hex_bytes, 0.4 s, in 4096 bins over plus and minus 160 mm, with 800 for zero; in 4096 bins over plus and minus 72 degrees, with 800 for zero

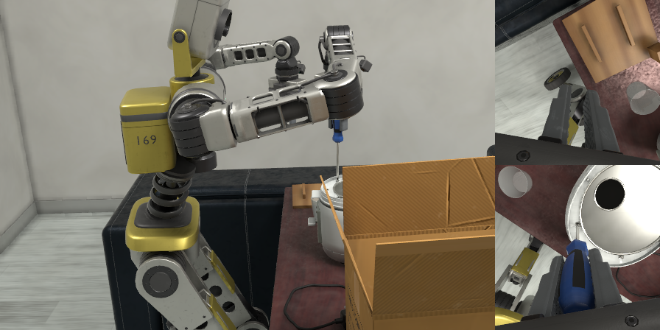R 186 497 1669, -2 100 2, 71 3 -71, 24. L 83 574 2013, -1 100 0, 72 0 -70, 15. Base. Camera 817, -2 33 94, 100 7 0

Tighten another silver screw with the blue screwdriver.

8147968037A47FC8E4FFF800800800800800800DE3800800800
